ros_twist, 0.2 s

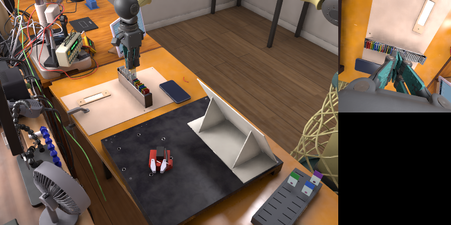R 629 -706 153, 0 0 -100, -5 -100 0, 0. Base. Camera 1157 195 824, -46 -59 -67, -78 62 -1

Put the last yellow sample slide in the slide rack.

twist: {linear: {x: 0.005, y: 0.002, z: -0.021}, angular: {x: 0.00, y: 0.00, z: 0.00}}
gripper: {position: 0.000}
cmd_vel: {linear: {x: 0.000, y: 0.000}, angular: {z: 0.00}}
